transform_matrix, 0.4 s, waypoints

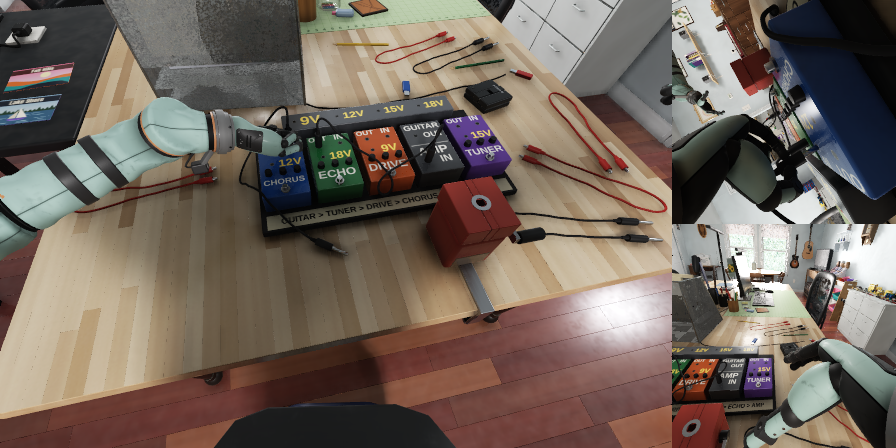R 440 -373 270, 18 62 -76, 96 -27 0, 81, tips 13 -10 103, 18 89 104, 3 90 105. L 628 66 96, 80 -46 -39, 50 87 1, 4, tips 15 -27 91, 16 -48 92, 5 -38 52. Base. Head -1 44. Camera 192 -3 473, 54 -2 -84, -2 -100 0
right matrix: 0.209 0.962 0.175 0.440 0.735 -0.273 0.621 -0.373 0.645 -0.001 -0.764 0.270; gripper: 0.081; thumb: 0.013 -0.010 0.103; index: 0.018 0.089 0.104; middle: 0.003 0.090 0.105
left matrix: -0.337 0.501 0.797 0.628 0.202 0.865 -0.459 0.066 -0.920 0.007 -0.393 0.096; gripper: 0.004; thumb: 0.015 -0.027 0.091; index: 0.016 -0.048 0.092; middle: 0.005 -0.038 0.052
base: 0.000 0.000 0.000
head: -0.024 0.769

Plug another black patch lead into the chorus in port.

right matrix: 0.209 0.962 0.175 0.441 0.736 -0.273 0.620 -0.373 0.644 -0.001 -0.765 0.270
left matrix: -0.338 0.501 0.797 0.628 0.203 0.866 -0.458 0.066 -0.919 0.007 -0.394 0.092; gripper: 0.000; thumb: 0.018 -0.039 0.086; index: 0.018 -0.037 0.085
